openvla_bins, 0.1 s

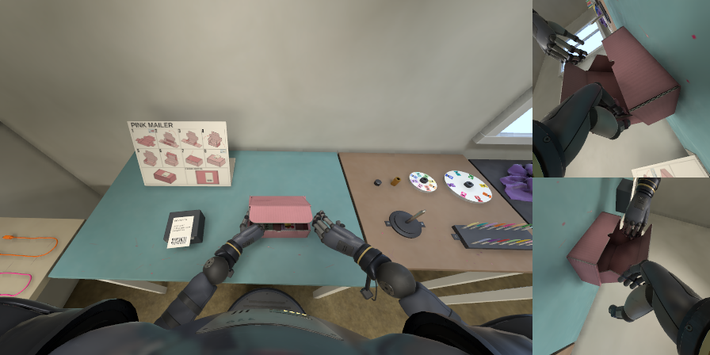R 208 150 592, 10 -42 90, -99 -14 4, 50, tips 15 14 124, 21 79 126, 4 80 126, -12 80 122, -27 82 109. L -49 136 661, -5 -68 73, -100 6 -2, 0, tips 16 -32 124, 20 -43 123, 5 -45 124, -12 -55 120, -27 -56 109. Base. Head 2 52. Camera 1509, 0 -62 -79

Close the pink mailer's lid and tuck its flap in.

132 114 128 115 131 149 133 128 128 128 128 128 128 128 128 128 128 128 128 128 128 128 128 128 128 128 128 128 0 128 128 128 128 128 128 128 128 128 128 128 128 128 128 128 128 128 128 128 128
